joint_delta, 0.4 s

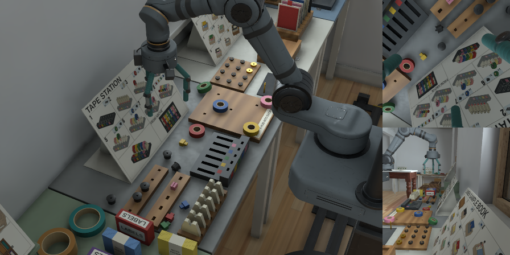R joints 4 -16 24 88 -23 80 -11, 588 71 281, 0 0 -100, 0 100 0, 128. Torso joints 787. Base. Camera -16 1084 1232, 33 -67 -67, -90 -44 -1

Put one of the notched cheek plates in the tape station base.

R500499497491495514495500 T457
